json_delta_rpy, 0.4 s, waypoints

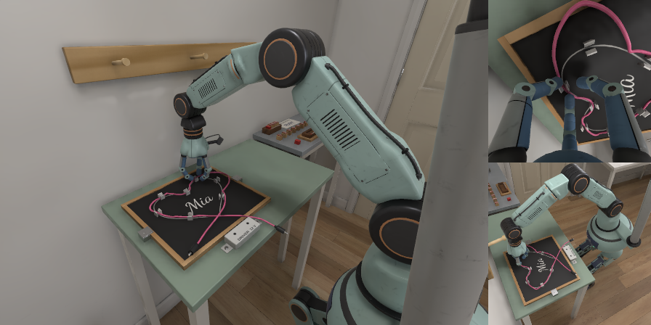R 555 34 819, -2 -1 -100, -64 77 1, 27, tips 0 -21 147, 18 10 146, -19 11 146. Base. Camera -10 448 1271, 56 -66 -50, -75 -66 3

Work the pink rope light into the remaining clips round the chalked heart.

{"arm": {"position": {"x": 0.3, "y": 0.4, "z": -10.5}, "rotation": {"roll": 0.1, "pitch": 0.0, "yaw": -4.0}, "thumb": {"thumb_x": 0.0, "thumb_y": -0.4, "thumb_z": -0.1}, "index": {"index_x": 0.4, "index_y": 0.3, "index_z": 0.2}, "middle": {"middle_x": 0.3, "middle_y": -0.8, "middle_z": -0.1}}, "base": {"forward": -0.1, "left": -0.1, "turn_left": 0.0}}
